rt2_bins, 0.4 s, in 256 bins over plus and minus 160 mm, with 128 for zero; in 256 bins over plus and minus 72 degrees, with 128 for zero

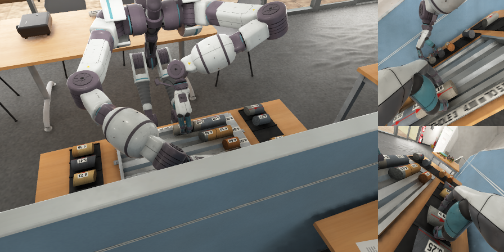R 902 -8 38, 0 10 -99, -3 99 10, 49, tips 22 23 153, 30 93 155, 6 92 155. L 609 -10 43, 10 -1 -100, -99 3 -10, 41, tips 21 -26 153, 30 -87 155, 5 -87 155. Base. Camera 1406 -232 873, -67 21 -71, 31 95 -1

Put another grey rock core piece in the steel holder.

0 128 128 126 128 128 128 151 128 128 128 128 128 128 128 128 128 128 131 122 128 128 128 200 128 128 128 128 128 128 128 128 128 128 128 128
